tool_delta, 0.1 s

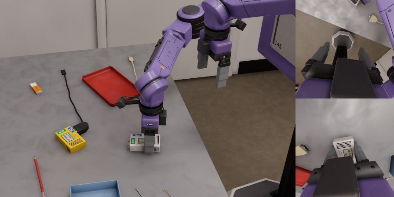R 28 989 1110, 0 100 0, -3 0 -100, 54. L 198 772 1160, 0 100 0, -40 0 92, 94. Camera 1012, 1 60 80, 100 -2 0

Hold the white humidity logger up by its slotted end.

R501501508500500500490 L500500500
